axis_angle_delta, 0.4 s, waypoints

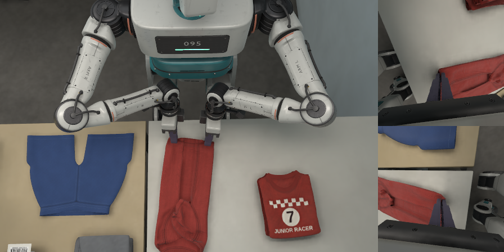R 319 -70 17, 35 4 -94, -93 10 -35, 4. L 331 56 17, 34 -10 -94, 93 -8 35, 4. Base. Camera 649 -10 1246, -29 0 -96, 1 100 -1

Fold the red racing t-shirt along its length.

right position: -0.4 0.0 0.9; rotation: 0.04 1.00 -0.01 1.1; gripper: 0.0
left position: -0.4 0.1 0.9; rotation: 0.00 1.00 0.01 0.9; gripper: 0.6
base: 0.0 0.0 0.0
